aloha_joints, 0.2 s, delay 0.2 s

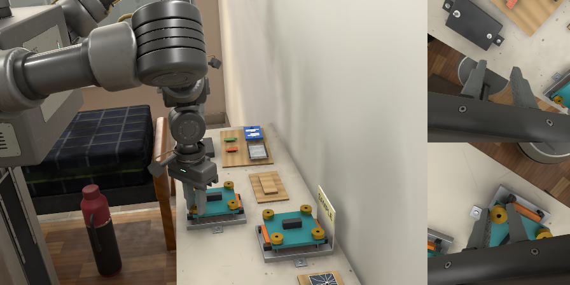R joints 103 15 -123 118 -58 -2 -38, 431 -134 57, 0 0 -100, -73 69 0, 23. L joints 121 21 -129 124 -53 10 -149, 441 180 153, 0 0 -100, 42 -91 0, 36. Torso joints 714. Camera 491 -902 592, -1 90 -44, 100 -3 -8
[2.111, 0.362, -2.246, 2.159, -0.920, 0.178, -2.597, 0.33, 1.799, 0.259, -2.154, 2.052, -1.005, -0.028, -0.665, 0.21, 0.714]

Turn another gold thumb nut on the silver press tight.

[2.108, 0.360, -2.247, 2.158, -0.919, 0.175, -2.597, 0.33, 1.759, 0.286, -2.096, 2.049, -1.065, -0.045, 0.259, 0.00, 0.715]
